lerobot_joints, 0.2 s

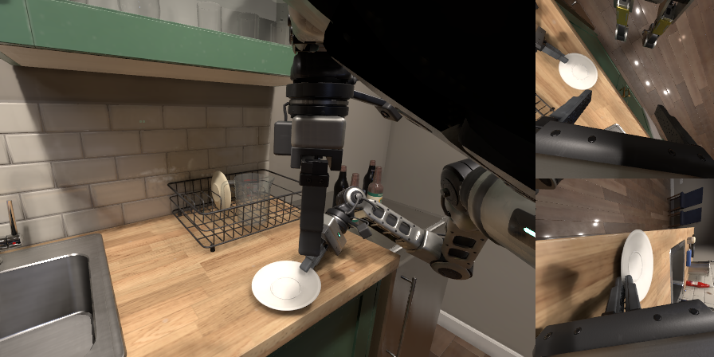R joints -23 30 34 132 -99 83 -134, 328 -276 30, 50 60 -63, 40 48 78, 4. L joints 119 8 -84 91 -60 98 -93, 339 -40 261, 0 0 -100, 0 100 0, 110. Torso joints 428. Camera 349 248 390, 14 -95 -27, -99 -15 2
{"right_j1.pos": -23.0, "right_j2.pos": 29.7, "right_j3.pos": 34.1, "right_j4.pos": 132.5, "right_j5.pos": -98.9, "right_j6.pos": 83.4, "right_j7.pos": -133.5, "right_grip.pos": 4, "left_j1.pos": 119.3, "left_j2.pos": 7.6, "left_j3.pos": -84.2, "left_j4.pos": 91.3, "left_j5.pos": -60.4, "left_j6.pos": 98.1, "left_j7.pos": -92.6, "left_grip.pos": 100, "t1.pos": 427.9}

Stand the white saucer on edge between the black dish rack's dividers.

{"right_j1.pos": -20.5, "right_j2.pos": 34.4, "right_j3.pos": 34.4, "right_j4.pos": 134.9, "right_j5.pos": -98.8, "right_j6.pos": 86.4, "right_j7.pos": -126.5, "right_grip.pos": 0, "left_j1.pos": 119.3, "left_j2.pos": 7.6, "left_j3.pos": -84.2, "left_j4.pos": 91.2, "left_j5.pos": -60.4, "left_j6.pos": 98.2, "left_j7.pos": -92.7, "left_grip.pos": 100, "t1.pos": 427.7}
